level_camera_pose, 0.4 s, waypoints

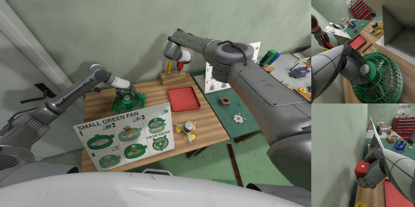R 180 535 737, -6 80 59, 100 0 9, 36, tips 14 24 134, 25 76 135, 7 76 136, -11 75 131. L -173 598 452, 0 100 0, -100 0 -9, 37, tips 14 -23 134, 25 -76 135, 6 -76 135, -11 -76 131. Base. Head 5 56. Camera 730, 0 83 56, 100 0 0
R545634434494580559600500509036t500500500i500500500m500500500r500500500 L457650363500600500400500491037t500500500i500500500m500500500r500500500 B500500500 E500500

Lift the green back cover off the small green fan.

R545635434495580560600500509021t505542484i498476492m499486495r500493498 L457649363500600500400500491018t501494499i500506499m500505500r500508500
